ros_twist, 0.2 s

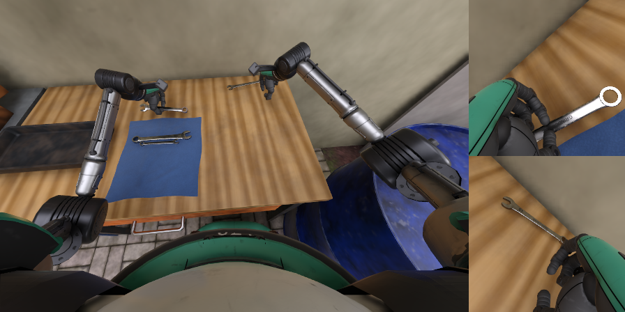R 643 -122 851, 0 -1 -100, 98 21 0, 12, tips 17 28 107, 18 66 108, 6 43 74, -10 40 66, -22 39 60. L 577 280 836, 0 -1 -100, -100 -1 0, 3, tips 18 -32 108, 19 -55 107, 6 -45 63, -10 -43 57, -22 -42 52. Base. Head 0 54. Camera 121 0 1284, 48 0 -88, 0 -100 0

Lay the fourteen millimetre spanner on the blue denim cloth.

right_twist: {linear: {x: 0.000, y: 0.000, z: 0.000}, angular: {x: 0.00, y: 0.00, z: 0.00}}
right_gripper: {position: 0.012}
right_thumb: {thumb_x: 0.000, thumb_y: 0.000, thumb_z: 0.000}
right_index: {index_x: 0.000, index_y: 0.000, index_z: 0.000}
right_middle: {middle_x: 0.000, middle_y: 0.000, middle_z: 0.000}
right_ring: {ring_x: 0.000, ring_y: 0.000, ring_z: 0.000}
right_little: {little_x: 0.000, little_y: 0.000, little_z: 0.000}
left_twist: {linear: {x: -0.111, y: -0.008, z: -0.002}, angular: {x: 0.01, y: -0.03, z: 0.09}}
left_gripper: {position: 0.000}
left_thumb: {thumb_x: 0.000, thumb_y: 0.000, thumb_z: 0.000}
left_index: {index_x: 0.000, index_y: 0.000, index_z: 0.000}
left_middle: {middle_x: 0.000, middle_y: 0.000, middle_z: 0.000}
left_ring: {ring_x: 0.000, ring_y: 0.000, ring_z: 0.000}
left_little: {little_x: 0.000, little_y: 0.000, little_z: 0.000}
cmd_vel: {linear: {x: 0.000, y: 0.000}, angular: {z: 0.00}}
head: {pan: 0.00, tilt: 0.00}
